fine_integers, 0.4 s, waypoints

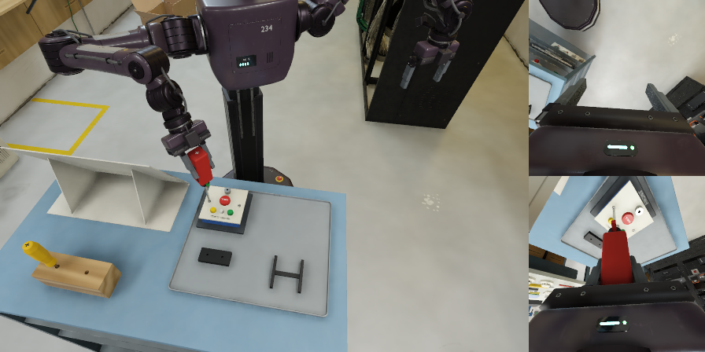R 445 -246 214, 45 21 -87, -43 90 0, 42. L 365 465 292, 0 0 -100, 0 100 0, 110. Base. Camera 992 -242 822, -60 19 -78, 30 95 -1
44474,-24621,21390,-5805,25692,1494,4188,36468,46465,29241,4,-31391,39,11000,0,0,0

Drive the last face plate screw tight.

44443,-24573,20755,-5800,25652,1470,3186,36528,46434,29238,3,-31396,35,11000,18,-9,1
